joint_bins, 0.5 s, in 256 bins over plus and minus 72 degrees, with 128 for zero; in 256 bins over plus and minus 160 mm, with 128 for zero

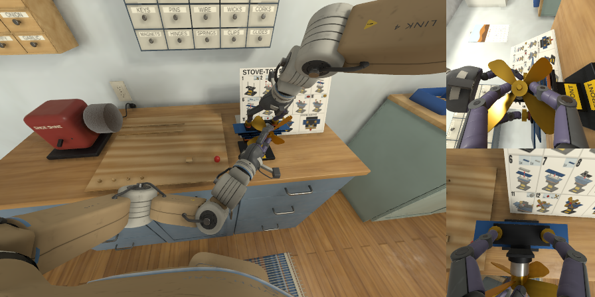R joints 124 -3 -127 72 -46 18 -113, 559 -44 177, 46 16 -87, 30 -95 -2, 81, tips 0 -49 146, 0 49 146. L joints 41 2 -88 98 61 -36 16, 484 -66 166, 90 -42 6, 3 -7 -100, 30, tips 0 23 145, 0 -24 146. Torso joints 515. Base. Head 11 47. Camera 96 15 490, 68 13 -73, 18 -98 0

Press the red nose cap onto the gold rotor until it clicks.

128 128 128 128 128 128 128 133 128 128 128 128 128 128 127 127 128 128 129 128 127 78 128 128 129 128 128 129 128 128 128 128 128 128
